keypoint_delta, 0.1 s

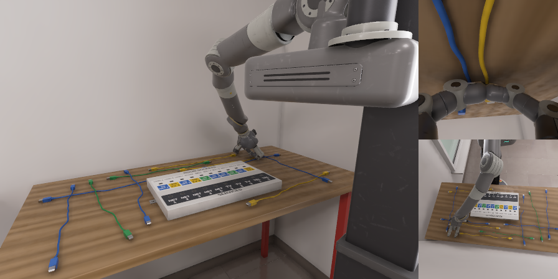R 250 395 1241, 41 82 40, -55 -12 83, 0, tips 0 -13 156, 30 118 163, 0 4 158, -30 110 168. Base. Camera 404, 0 23 97, 100 1 0

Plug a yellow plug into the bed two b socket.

R500494500511501484491497515t500488503i500506495m500517502r500514490
